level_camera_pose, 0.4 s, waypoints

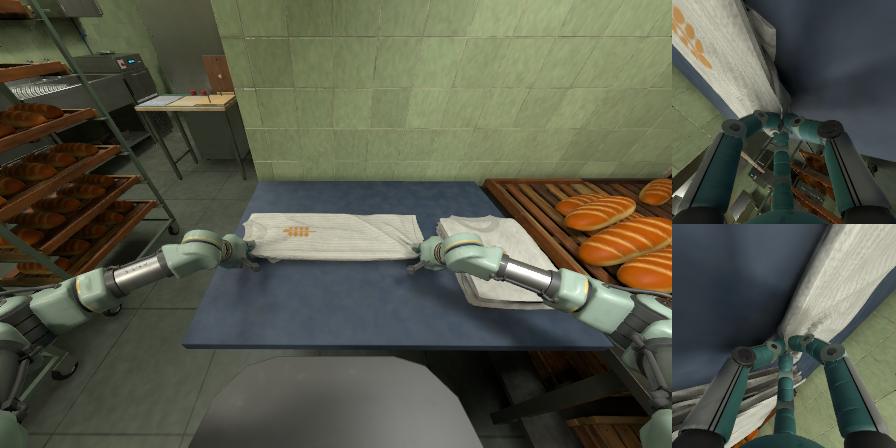R 277 555 469, -1 76 65, 0 -65 76, 4, tips 0 -4 147, 11 7 147, -10 8 147. L -294 553 476, 0 76 65, 1 65 -76, 4, tips 0 8 146, 10 -7 145, -6 -7 146. Base. Head 0 42. Camera 596, 0 67 74, 100 0 0
R569639367499576565500435576004t500500500i500500500m500500500 L426638369500576565501565424004t500500500i500500500m500500500 B500500500 E500500

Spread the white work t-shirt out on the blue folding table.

R569642364499576564500436576042t500532475i464478466m536476466 L426641366500576564501564424038t500470478i466520469m534524465
